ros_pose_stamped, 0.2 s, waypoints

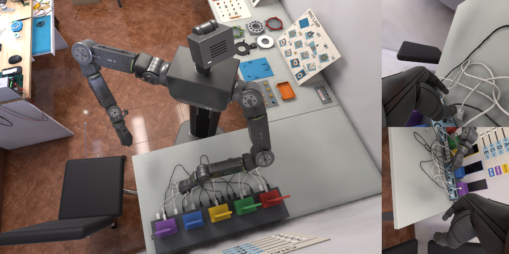R 337 -341 966, 39 -18 -90, 42 91 0, 15, tips 13 20 105, 13 59 105, 6 37 62, -8 34 55, -18 33 50. L 473 42 863, 40 14 -91, -33 94 0, 14, tips 12 -21 104, 13 -58 106, 5 -37 62, -8 -34 55, -18 -33 50. Base. Camera 585 119 2103, -36 -12 -93, -30 95 -1
right_pose: {position: {x: 0.3368, y: -0.3407, z: 0.9660}, orientation: {x: 0.211, y: 0.952, z: -0.045, w: 0.215}}
right_gripper: {position: 0.0154}
right_thumb: {thumb_x: 0.0129, thumb_y: 0.0197, thumb_z: 0.1047}
right_index: {index_x: 0.0128, index_y: 0.0589, index_z: 0.1050}
right_middle: {middle_x: 0.0056, middle_y: 0.0366, middle_z: 0.0620}
right_ring: {ring_x: -0.0080, ring_y: 0.0336, ring_z: 0.0551}
right_little: {little_x: -0.0180, little_y: 0.0332, little_z: 0.0496}
left_pose: {position: {x: 0.4731, y: 0.0421, z: 0.8629}, orientation: {x: -0.164, y: 0.963, z: 0.038, w: 0.212}}
left_gripper: {position: 0.0140}
left_thumb: {thumb_x: 0.0123, thumb_y: -0.0206, thumb_z: 0.1044}
left_index: {index_x: 0.0126, index_y: -0.0576, index_z: 0.1055}
left_middle: {middle_x: 0.0055, middle_y: -0.0368, middle_z: 0.0622}
left_ring: {ring_x: -0.0081, ring_y: -0.0338, ring_z: 0.0554}
left_little: {little_x: -0.0177, little_y: -0.0330, little_z: 0.0502}
base: {forward: 0.0000, left: 0.0000, turn_left: 0.000}

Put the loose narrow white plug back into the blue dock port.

right_pose: {position: {x: 0.3369, y: -0.3409, z: 0.9659}, orientation: {x: 0.216, y: 0.951, z: -0.045, w: 0.216}}
right_thumb: {thumb_x: 0.0131, thumb_y: 0.0199, thumb_z: 0.1040}
right_index: {index_x: 0.0128, index_y: 0.0586, index_z: 0.1050}
right_middle: {middle_x: 0.0055, middle_y: 0.0365, middle_z: 0.0614}
right_ring: {ring_x: -0.0080, ring_y: 0.0336, ring_z: 0.0547}
right_little: {little_x: -0.0176, little_y: 0.0333, little_z: 0.0489}
left_pose: {position: {x: 0.4730, y: 0.0413, z: 0.8627}, orientation: {x: -0.163, y: 0.963, z: 0.036, w: 0.213}}
left_gripper: {position: 0.0142}
left_thumb: {thumb_x: 0.0124, thumb_y: -0.0205, thumb_z: 0.1044}
left_index: {index_x: 0.0125, index_y: -0.0583, index_z: 0.1057}
left_middle: {middle_x: 0.0054, middle_y: -0.0368, middle_z: 0.0618}
left_ring: {ring_x: -0.0081, ring_y: -0.0338, ring_z: 0.0548}
left_little: {little_x: -0.0173, little_y: -0.0331, little_z: 0.0494}
base: {forward: 0.0000, left: -0.0001, turn_left: 0.000}
